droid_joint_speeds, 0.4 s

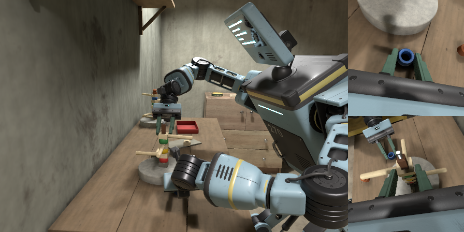R joints -30 143 60 102 135 -28 145, 573 -50 942, 23 73 -65, 95 -30 0, 37. L joints 100 45 -75 91 -63 60 -63, 549 120 798, -5 -76 -65, -100 6 1, 34. Torso joints 309. Base. Camera 705 884 1225, -17 -96 -23, -98 18 0

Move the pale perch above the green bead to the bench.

[0.00, 0.01, 0.00, 0.00, 0.00, 0.00, 0.01, 0.79, 0.00, 0.00, 0.00, 0.00, 0.00, 0.00, 0.00, 0.60, 0.000, 0.000, 0.000, 0.000]
